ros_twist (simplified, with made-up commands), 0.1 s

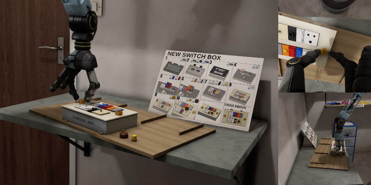R 636 -191 97, 0 2 -100, 3 100 2, 30, tips 0 -28 175, 30 122 160, 0 26 178, -30 124 157. Camera -355 -970 374, 86 46 -20, 48 -88 4

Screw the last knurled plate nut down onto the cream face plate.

twist: {linear: {x: -0.003, y: -0.005, z: -0.002}, angular: {x: 0.00, y: -0.01, z: 1.89}}
gripper: {position: 0.030}
thumb: {thumb_x: 0.000, thumb_y: 0.000, thumb_z: 0.000}
index: {index_x: 0.000, index_y: 0.000, index_z: 0.000}
middle: {middle_x: 0.000, middle_y: 0.000, middle_z: 0.000}
ring: {ring_x: 0.000, ring_y: 0.000, ring_z: 0.000}
